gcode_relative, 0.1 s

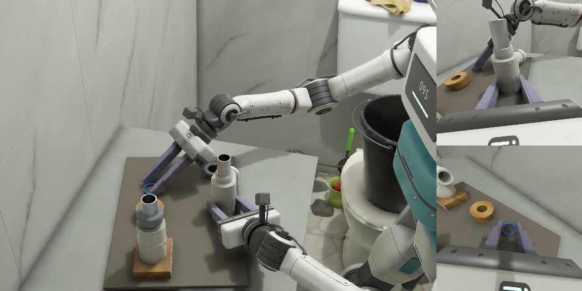R 717 -72 27, 68 40 -62, 51 -86 0, 37. L 541 -9 27, 39 -87 -31, -91 -41 0, 54. Base. Camera 558 913 852, 0 -81 -58, -100 -1 2

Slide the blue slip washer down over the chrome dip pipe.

T1 G91 G1 X0.1 Y0.3 Z12.2 A-0.8 B0.9 C0.0 S27.5
T2 G91 G1 X0.0 Y0.0 Z0.0 A0.0 B0.0 C0.0 S43.5
